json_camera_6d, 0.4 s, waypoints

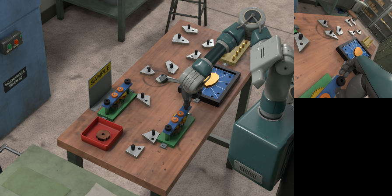R 157 20 1926, -2 77 63, 18 -62 76, 33, tips 15 23 124, 24 71 125, 6 71 125, -10 40 66, -22 39 60. Base. Camera 1347, 3 -76 -65
{"arm": {"position": [0.157, 0.020, 1.926], "rotation": [-0.984, -0.129, 0.127, 0.180, -0.619, 0.765], "gripper": 0.033, "thumb": [0.015, 0.023, 0.124], "index": [0.024, 0.071, 0.125], "middle": [0.006, 0.071, 0.125], "ring": [-0.010, 0.040, 0.066], "little": [-0.022, 0.039, 0.060]}, "base": [0.000, 0.000, 0.000]}

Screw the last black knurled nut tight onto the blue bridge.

{"arm": {"position": [0.158, 0.019, 1.926], "rotation": [-0.730, 0.424, -0.537, -0.684, -0.476, 0.553], "gripper": 0.033, "thumb": [0.015, 0.023, 0.124], "index": [0.025, 0.070, 0.125], "middle": [0.006, 0.071, 0.125], "ring": [-0.010, 0.040, 0.065], "little": [-0.021, 0.039, 0.060]}, "base": [0.000, 0.000, -0.001]}
